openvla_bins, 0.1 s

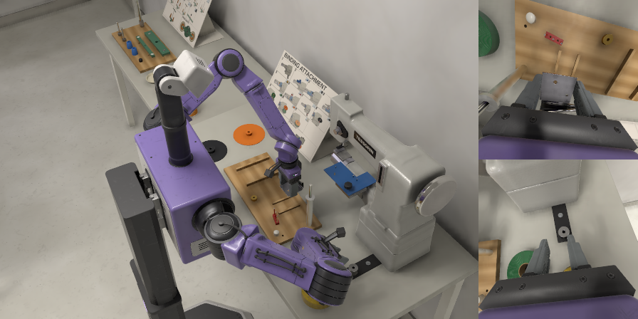R 327 314 1809, 62 31 72, 46 60 -65, 34. L 178 100 2012, 7 71 70, -46 -60 66, 59. Base. Camera 1627, -6 -71 -70

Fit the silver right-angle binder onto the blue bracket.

128 128 128 128 128 128 93 138 118 116 128 127 126 133 128 128 128
